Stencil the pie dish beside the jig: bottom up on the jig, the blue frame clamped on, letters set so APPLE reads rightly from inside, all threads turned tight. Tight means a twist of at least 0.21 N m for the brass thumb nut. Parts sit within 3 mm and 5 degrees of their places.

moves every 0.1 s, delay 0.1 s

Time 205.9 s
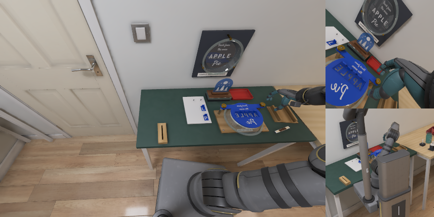C553 R633618342498600503502497600050t512508604i520571605m505570605e582561259

hold
hold
hold
hold
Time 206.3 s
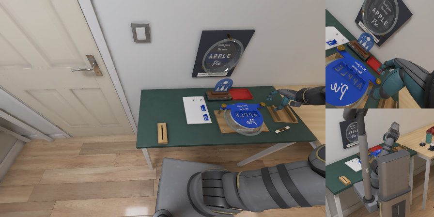C553 R633618342498600503502497600050t512508604i520571605m505570605e582561259

hold
hold
hold
hold
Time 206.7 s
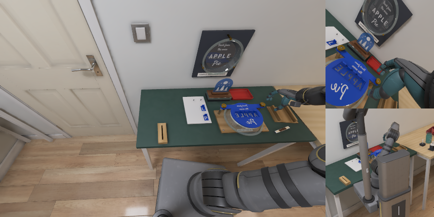C553 R633618342498600503502497600050t512508604i520571605m505570605e582561259

done
